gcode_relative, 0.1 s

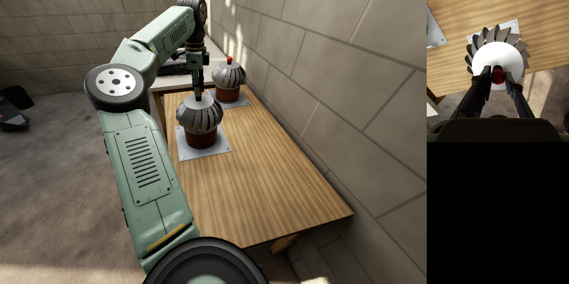R 848 -10 1031, 1 0 -100, -99 15 -1, 27. Base. Head -6 45. Camera 236 -8 1350, 70 -7 -71, -10 -99 0

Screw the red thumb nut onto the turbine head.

G91 G1 X0.2 Y0.3 Z-0.4 A0.0 B0.0 C0.0 S1.3
